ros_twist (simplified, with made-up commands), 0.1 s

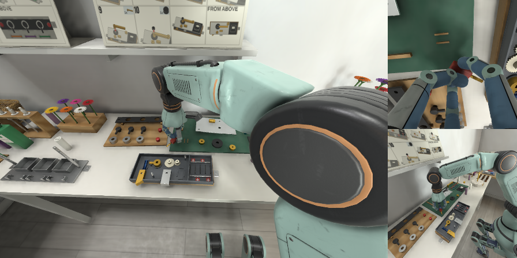R 463 302 58, 1 0 -100, -82 58 -1, 19, tips 0 17 126, 15 9 148, -15 9 148. Base. Head 3 45. Camera 103 214 468, 70 3 -71, 5 -100 0

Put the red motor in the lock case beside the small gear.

twist: {linear: {x: -0.103, y: -0.005, z: 0.028}, angular: {x: -0.01, y: -0.02, z: -1.46}}
gripper: {position: 0.003}
thumb: {thumb_x: 0.000, thumb_y: 0.000, thumb_z: 0.000}
index: {index_x: 0.000, index_y: 0.000, index_z: 0.000}
middle: {middle_x: 0.000, middle_y: 0.000, middle_z: 0.000}
cmd_vel: {linear: {x: 0.000, y: 0.000}, angular: {z: 0.00}}
head: {pan: 0.00, tilt: 0.00}
